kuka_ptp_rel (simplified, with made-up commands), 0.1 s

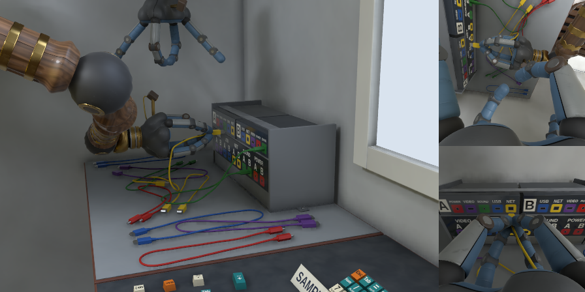R joints 5 67 -114 90 -22 -94 -111, 775 154 950, 100 1 -2, -1 -70 -71, 2, tips 0 -10 178, 10 1 179, -1 11 179, -12 0 179. L joints -59 93 80 101 -95 -99 14, 676 147 1139, 0 0 -100, -54 -84 0, 23, tips 0 21 163, 146 0 158, 0 -21 163, -146 0 158. Torso joints 346. Base. Camera 460 -1056 1209, 27 93 -23, 96 -29 -3

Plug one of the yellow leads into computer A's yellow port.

R: PTP_REL {A1 -0.56, A2 0.00, A3 0.46, A4 -1.37, A5 0.47, A6 0.21, A7 -0.30}
R: GRIP(0.3)
R: SET_index({index_x -1.0, index_y -0.9, index_z -0.8})
R: SET_ring({ring_x 1.2, ring_y 0.9, ring_z -1.7})
L: GRIP(23.2)
